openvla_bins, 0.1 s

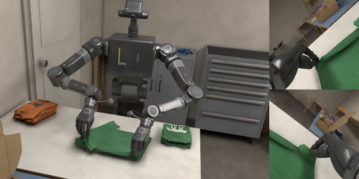R -239 229 1362, -10 98 19, -17 17 -97, 0, tips 14 43 124, 21 47 125, 5 51 126, -13 47 122, -27 49 110. L 0 315 1324, -15 98 16, 35 -9 93, 0, tips 15 -37 126, 25 -48 125, 7 -50 126, -10 -43 56, -22 -42 51. Base. Camera 1590, 7 -93 -37

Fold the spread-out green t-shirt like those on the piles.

131 124 133 126 128 128 0 128 128 128 128 128 128 128 128 128 128 128 128 128 128 128 129 127 130 124 128 129 0 128 128 128 128 128 128 128 128 128 128 128 128 128 128 128 128 128 128
